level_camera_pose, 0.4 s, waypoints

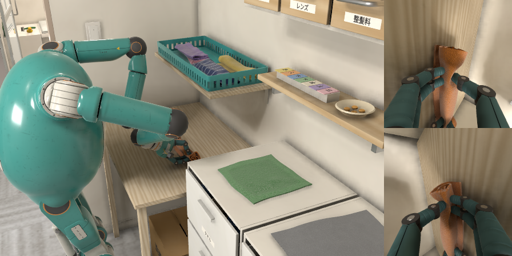R -43 829 1457, 75 56 35, -52 83 -22, 6, tips 0 -12 144, 12 11 145, -12 11 146. L -105 829 1597, 77 57 29, 52 -82 23, 11, tips 0 14 144, 12 -14 146, -12 -14 146. Base. Camera 868, -1 43 90, 100 3 0
R489707614575556535448583478006t500500500i500500500m500500500 L474707649577557529552418523011t500500500i500500500m500500500 B500500500

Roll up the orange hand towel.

R487708613572561534444579476000t500513494i500490496m500491497 L471708648574561528556421525000t500486494i500511496m500510496 B501500500
